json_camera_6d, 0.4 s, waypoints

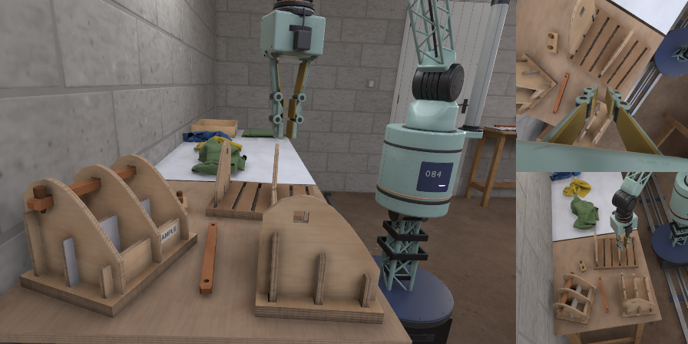R 64 -103 720, -5 96 27, 94 -5 35, 21. Camera 338, 4 -96 -28
{"arm": {"position": [0.064, -0.103, 0.720], "rotation": [-0.349, -0.266, 0.898, 0.936, -0.049, 0.349], "gripper": 0.021}}

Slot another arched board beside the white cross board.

{"arm": {"position": [0.056, -0.119, 0.844], "rotation": [0.105, -0.275, 0.956, 0.994, 0.065, -0.091], "gripper": 0.021}}
